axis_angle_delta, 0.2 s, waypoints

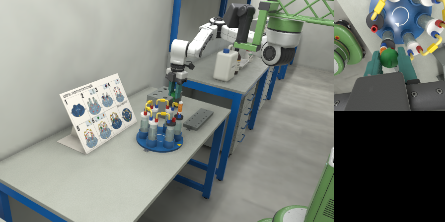R 707 219 1074, 0 0 -100, 99 -15 1, 31. Base. Camera 80 1342 1583, 46 -78 -42, -83 -54 10

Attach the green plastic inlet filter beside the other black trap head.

position: -2.6 2.5 -3.5; rotation: 0.32 0.03 -0.95 1.3; gripper: 2.4
base: 0.0 0.0 0.0
